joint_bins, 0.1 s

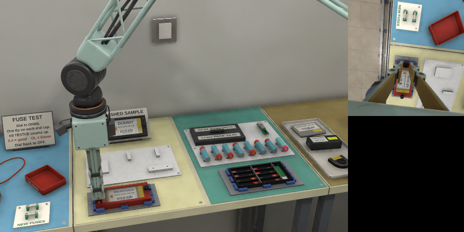R joints 70 55 88 0 37 157, 324 -823 48, 0 0 -100, -73 -68 0, 23. Torso joints 230. Base. Camera 994 -158 768, -75 -47 -48, -53 85 -1

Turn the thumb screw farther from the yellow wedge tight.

128 128 128 128 128 97 33 128 128 128 128
